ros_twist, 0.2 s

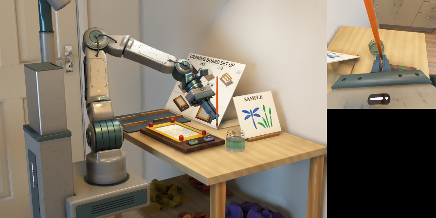R 466 -103 122, 19 -70 -69, -97 -25 0, 6. Base. Camera -645 -1563 631, 50 83 -25, 85 -52 -1

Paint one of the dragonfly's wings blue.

twist: {linear: {x: -0.060, y: 0.097, z: -0.100}, angular: {x: -0.23, y: -0.06, z: 0.02}}
gripper: {position: 0.000}
cmd_vel: {linear: {x: 0.000, y: 0.000}, angular: {z: 0.00}}
